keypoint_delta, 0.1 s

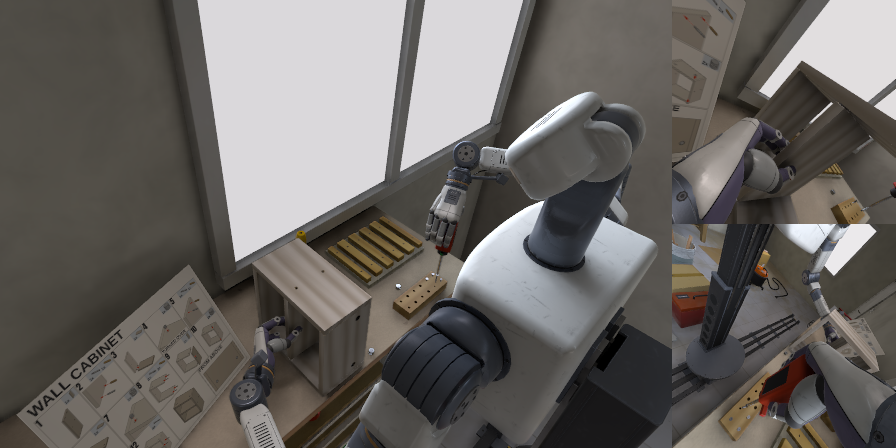R 326 805 924, -2 100 -6, -45 -6 -89, 36, tips 15 17 124, 21 67 126, 4 69 126, -12 61 121, -27 86 110. L -71 903 696, 73 18 66, 67 3 -75, 11, tips 16 -34 124, 25 -59 126, 7 -59 125, -10 -43 56, -22 -42 51. Base. Camera 1031, 2 64 77, 100 -4 0

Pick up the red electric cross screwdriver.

R476482488493499486505501514t501534491i500476492m500484494r500499499l500500500 L500505499492501509506502493t495480493i497513495m499508496r500500500l500500500 B500500500
